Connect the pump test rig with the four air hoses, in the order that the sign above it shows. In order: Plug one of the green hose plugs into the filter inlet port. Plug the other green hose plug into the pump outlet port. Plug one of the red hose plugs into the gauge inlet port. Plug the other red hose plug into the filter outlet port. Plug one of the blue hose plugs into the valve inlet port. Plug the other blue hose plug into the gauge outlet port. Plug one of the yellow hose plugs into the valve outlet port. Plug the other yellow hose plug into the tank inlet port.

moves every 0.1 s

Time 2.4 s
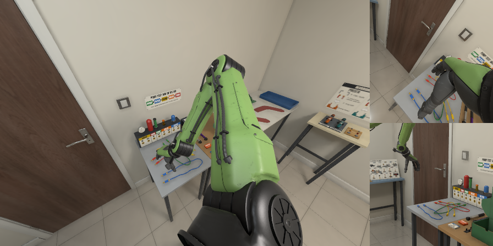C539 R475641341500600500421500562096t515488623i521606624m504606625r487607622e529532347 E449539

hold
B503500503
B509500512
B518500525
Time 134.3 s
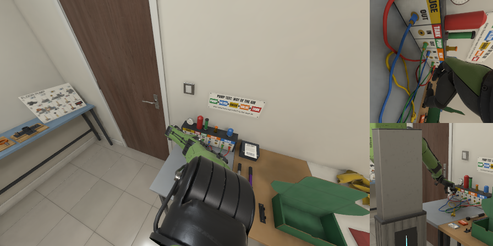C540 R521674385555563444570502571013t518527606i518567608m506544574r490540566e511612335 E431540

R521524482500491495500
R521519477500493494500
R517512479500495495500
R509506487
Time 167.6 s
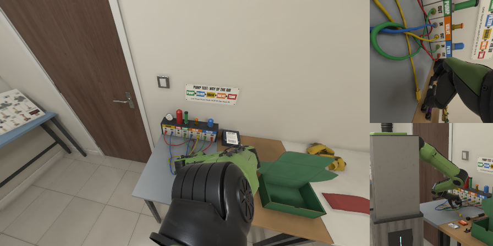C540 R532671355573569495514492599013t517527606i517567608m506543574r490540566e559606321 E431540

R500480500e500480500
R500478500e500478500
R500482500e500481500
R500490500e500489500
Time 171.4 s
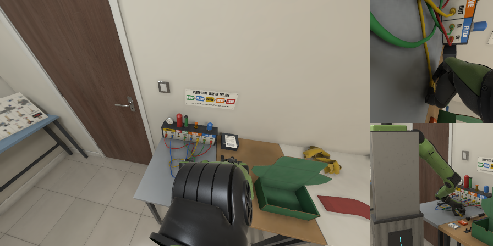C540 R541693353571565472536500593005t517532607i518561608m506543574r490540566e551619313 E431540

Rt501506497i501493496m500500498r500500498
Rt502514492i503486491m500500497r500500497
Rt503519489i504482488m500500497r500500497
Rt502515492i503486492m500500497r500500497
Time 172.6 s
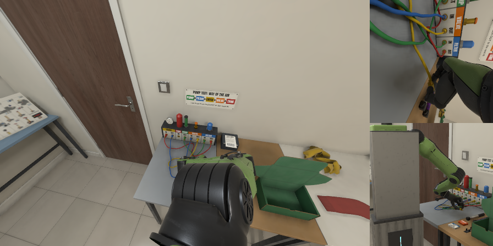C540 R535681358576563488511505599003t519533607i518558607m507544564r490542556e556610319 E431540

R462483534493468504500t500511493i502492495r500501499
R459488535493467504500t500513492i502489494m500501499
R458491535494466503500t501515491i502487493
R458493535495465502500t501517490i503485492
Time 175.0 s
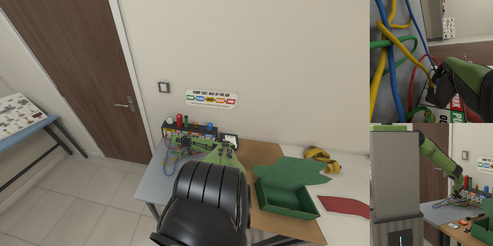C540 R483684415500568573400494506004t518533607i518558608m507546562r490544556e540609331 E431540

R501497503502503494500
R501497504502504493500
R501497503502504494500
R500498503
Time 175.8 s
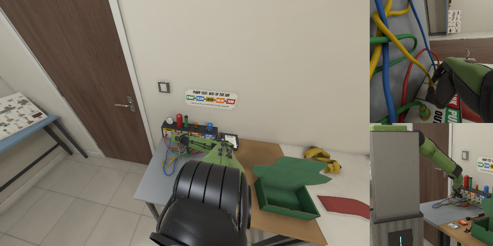C540 R484683419509565575401500512004t518533607i518558608m507546562r490544556e539609332 E431540

R502500506
R503500506501500502500t501513493i502489495m500499500
R504500507501500502500t501514491i503487493
R504500506t501516490i503485491
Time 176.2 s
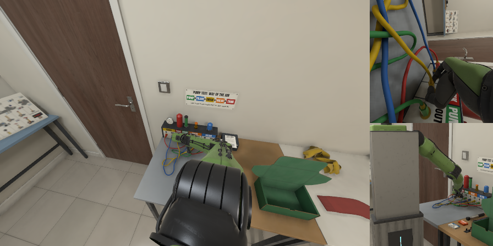C540 R485682421507565576401497512003t518534606i518558609m507545562r490544556e537609333 E431540

Rt501518489i504483489
Rt501519488i504481487
Rt501521487i504479485
Rt501516491i503483490
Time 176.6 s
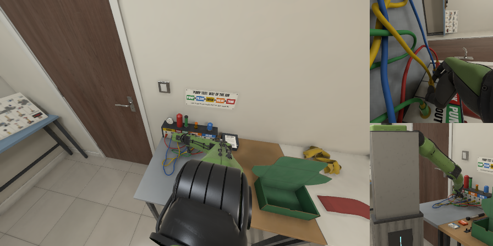C540 R485683422507565576401497512002t518534606i519558609m507545562r490544556e537609332 E431540

R500502500t500506497i501494497
R498504498t500499500i499501500
R498503495498501501500t500497500i499502500
R498501492496502503500t500496501i499504500
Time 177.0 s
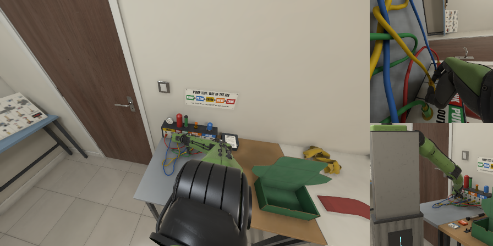C540 R484684420508567574401496513005t518532606i518560609m507545562r490544556e537610331 E431540

R498500489493504506500t500495500i499504499
R498499489491505509500t500497500i499505500m500500502r500499501
R499499493494503507500t500500499i500503500m500499506r500498505
Rt500501500i500501499m500498507r500497506
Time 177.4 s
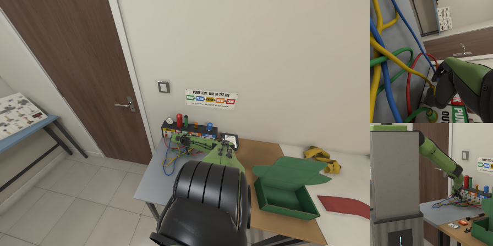C540 R483684416504574567402489519010t518529606i517565609m507544567r490542559e539608332 E431540

Rm500499507r500498507
R500500500500500500500m500500506r500499505
Rt499504501i500495500r500500504
Ri501495500r500500502
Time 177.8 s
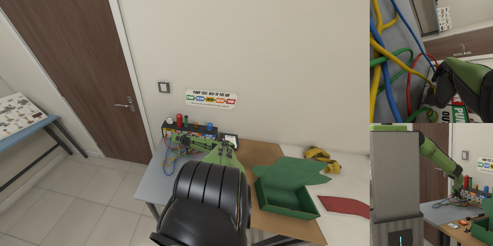C540 R484684416504574567402488519006t518531607i518562608m507543573r490540566e540608332 E431540

R500501500t500504500i501495500
Ri500495500
R500500501500500501500t500502500i500495500
R501500502t500502500i501495500
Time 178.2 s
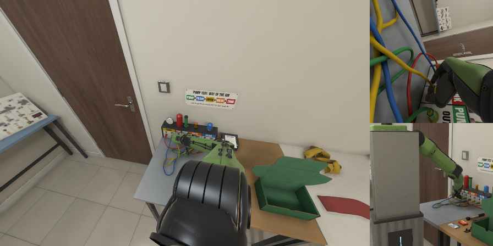C540 R484684417504574567403488519001t518534607i518557608m507543574r490540566e539609332 E431540

R502500503500500501500t500497500i501495500
R502499505500500501500t500499499i500499499
R503499506501500502500t500507497i501493496m500500499r500500499
R505500507t501514493i502489493m500500497r500500497
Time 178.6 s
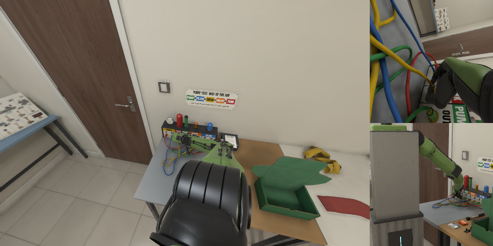C540 R484684418501574568403485518000t518534606i519554607m507543573r490540565e538609332 E431540

R507500508500501501500t501518491i503485490
R507499509500501501500m500500497r500500497
R507499511501501502500m500500497r500500497
R508500512m500500497
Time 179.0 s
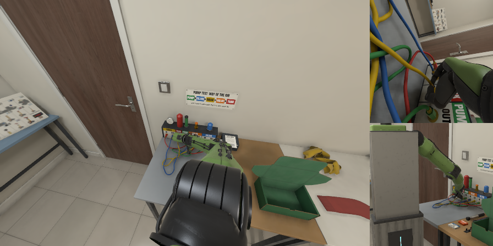C540 R485684420499573568403482519000t519534606i519555607m507544569r490540561e537610333 E431540

R508501511501501502500m500500497r500500497
R510501510
R511501510501501501500t500517491m500500497r500501497
hold
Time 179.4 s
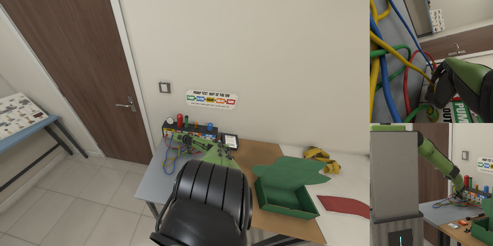C540 R485684421497573569404479518000t520535605i520555606m507544566r490541558e535611334 E431540

R510500510500501500500
R509500507500500498500m500501498r500501499
R507500504499500497500
R505501501499501496500
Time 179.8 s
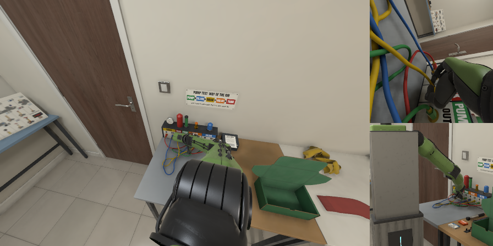C540 R484684420498573568403481518000t520535605i519556607m507545563r490542557e536610333 E431540

R503501498499501496500
R503501497
hold
R503501499500500499500
R502501499
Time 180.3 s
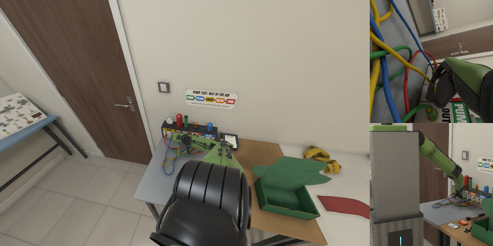C540 R484684419500574568403484518000t519536606i519556608m507545563r490542557e538609332 E431540

hold
Rt501516490i503483489r500501499
R500499499500499500500t500511493i502489493m500500502r500500501
R499497499t499500498i500501498m500499507r500499505
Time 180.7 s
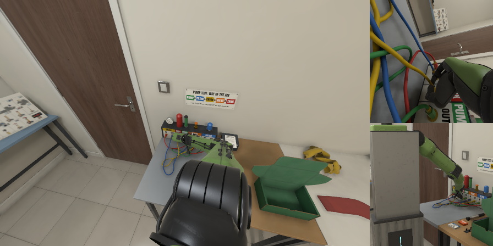C540 R484683419500573568403484518000t519536606i519556608m507545564r490543556e538609332 E431540

R499491497500496500500t499493500i499510499m500499508r500497509
R498484493500492500500t499491501i499511500m500499504
R498477489499488499500m499500505r500499505
R497473485497486499500t499497500
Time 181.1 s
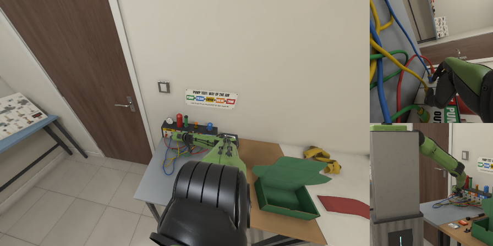C540 R483678416494574567401485508012t518528607i518566608m506543571r490540565e543603335 E431540

R495470479490485501500
R493471474484486502500
R492477471478490502500
R493482470474495503500
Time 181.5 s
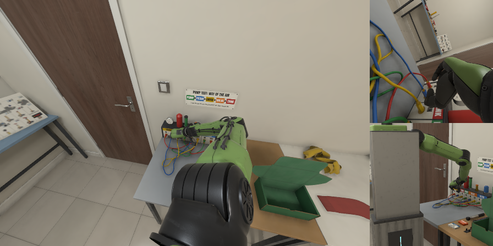C540 R480667405481586548402483492013t517527606i518567608m506543574r490540566e548583343 E431540

R494486470472499502500
R495487471471502501500
R496489471471504500500
R496490473472505499500
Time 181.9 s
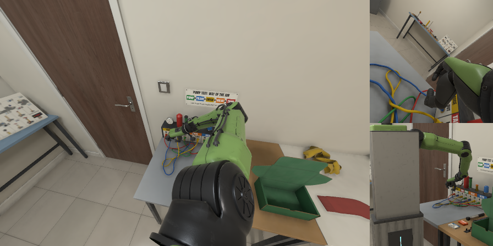C540 R478662392480597510402480502013t517527606i518567608m506543574r490540566e544571348 E431540

R497491476476505498500
R498493482481504497500
R499496490490502498500
hold
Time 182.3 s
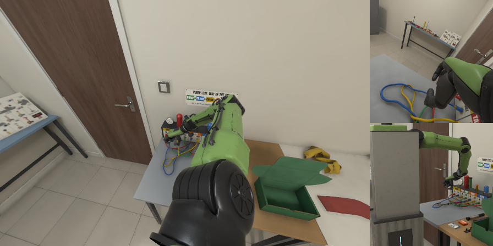C540 R477659383483597485402485512013t517527606i518567608m506543574r490540566e541566350 E431540

hold
hold
hold
hold
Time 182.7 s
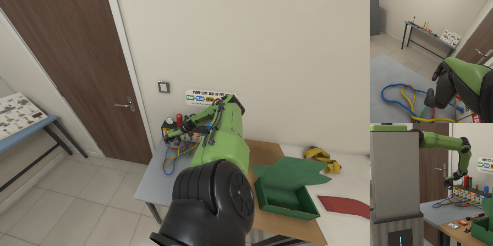C540 R477659383483597484402485512013t517527606i518567608m506543574r490540566e541566350 E431540

hold
hold
hold
hold
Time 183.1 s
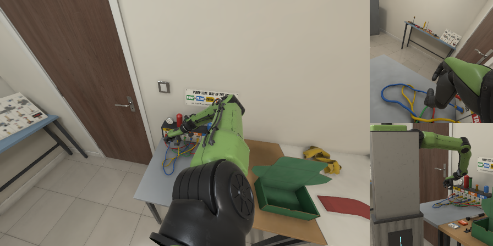C540 R477659383483597484402485512013t517527606i518567608m506543574r490540566e541566350 E431540

done
